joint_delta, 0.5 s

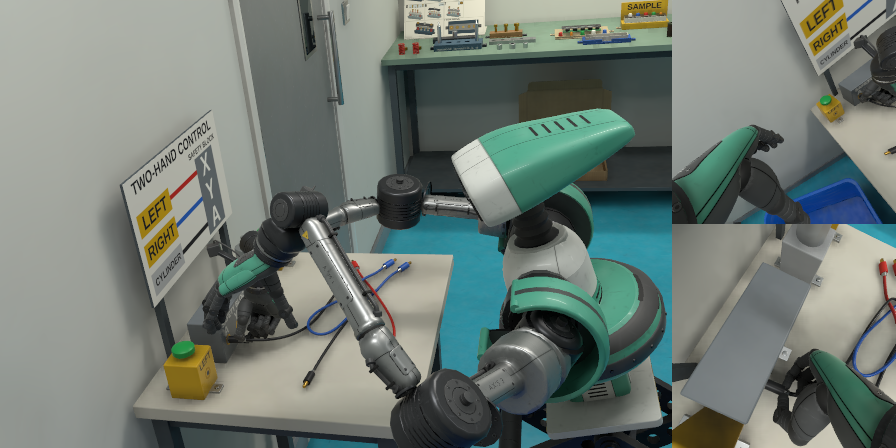R joints 113 6 -95 57 -91 85 -29, 672 31 31, 26 56 -78, -3 -81 -59, 0, tips 18 36 106, 18 58 108, 6 45 63, -10 42 56, -22 41 51. L joints 134 67 -76 103 89 -98 36, 509 298 279, 0 0 -100, -100 0 0, 96, tips 15 12 123, 21 -106 124, 4 -106 125, -13 -107 122, -28 -104 102. Torso joints 141. Base. Camera 88 1185 892, 26 -86 -43, -96 -24 -12

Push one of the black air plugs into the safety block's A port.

R494473501439502501470499t504524482i507476481m500500500r500500500l500500500 L498498499497499502499500 B500500500
